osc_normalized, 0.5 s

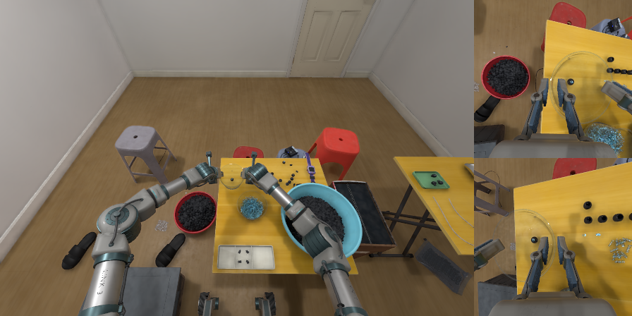R 760 -42 79, 50 19 -84, -1 -97 -23, 17. L 760 93 80, 50 -19 -85, 1 -97 23, 17. Base. Head 0 52. Camera 257 0 868, 62 0 -79, 0 -100 0

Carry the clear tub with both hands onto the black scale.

[0.000, 0.022, -0.091, 0.000, 0.000, 0.000, 0.65, 0.003, -0.025, -0.092, 0.000, 0.000, 0.000, 0.65, 0.000, 0.000, 0.000, 0.000, 0.000]
